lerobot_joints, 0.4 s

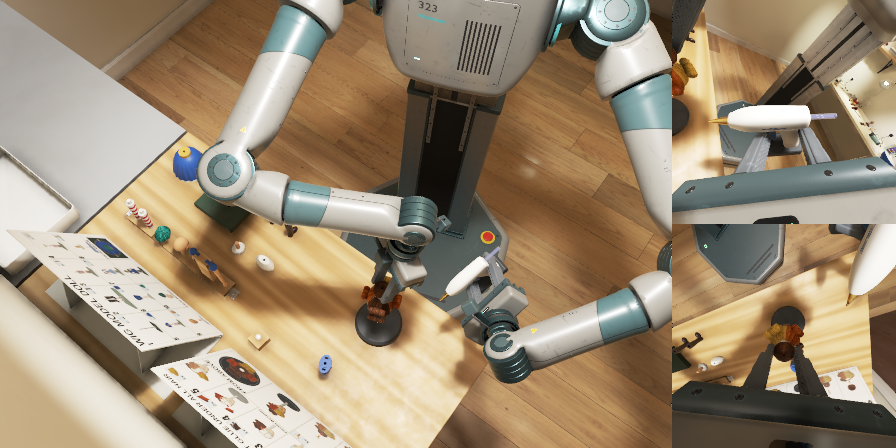R joints 70 14 -97 112 -119 98 -32, 481 -18 192, 14 -16 -98, 75 66 0, 37. L joints 63 38 -93 90 -55 92 -60, 382 162 207, -82 -30 -49, -57 43 70, 47. Torso joints 869. Base. Camera 978 92 1423, -44 -18 -88, -32 95 -3
{"right_j1.pos": 70.1, "right_j2.pos": 14.3, "right_j3.pos": -96.5, "right_j4.pos": 112.4, "right_j5.pos": -119.0, "right_j6.pos": 97.5, "right_j7.pos": -31.7, "right_grip.pos": 29, "left_j1.pos": 62.8, "left_j2.pos": 38.3, "left_j3.pos": -92.8, "left_j4.pos": 89.6, "left_j5.pos": -54.8, "left_j6.pos": 92.4, "left_j7.pos": -60.5, "left_grip.pos": 36, "t1.pos": 868.5, "forward.pos": 0.0, "left.pos": 0.0, "turn_left.pos": 0.0}

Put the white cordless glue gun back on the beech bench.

{"right_j1.pos": 69.7, "right_j2.pos": 14.3, "right_j3.pos": -96.8, "right_j4.pos": 112.1, "right_j5.pos": -119.5, "right_j6.pos": 97.2, "right_j7.pos": -31.8, "right_grip.pos": 24, "left_j1.pos": 62.8, "left_j2.pos": 38.3, "left_j3.pos": -92.8, "left_j4.pos": 89.6, "left_j5.pos": -54.8, "left_j6.pos": 92.5, "left_j7.pos": -60.5, "left_grip.pos": 36, "t1.pos": 868.6, "forward.pos": 0.0, "left.pos": 0.0, "turn_left.pos": 0.0}
